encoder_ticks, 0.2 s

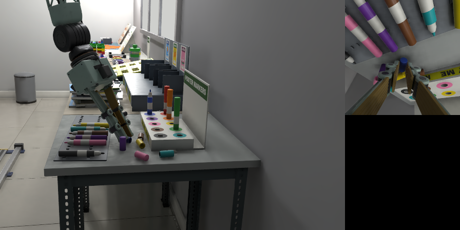R joints 18 57 110 -152 23 -10, 871 -337 32, 46 -34 -82, 60 80 1, 18. Torso joints 194. Base. Camera 823 -1379 388, 18 94 -27, 98 -18 4
2252,2697,3296,319,2305,1930,18,194,0,0,2048

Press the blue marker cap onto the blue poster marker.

2256,2670,3287,345,2237,1960,0,194,0,0,2048
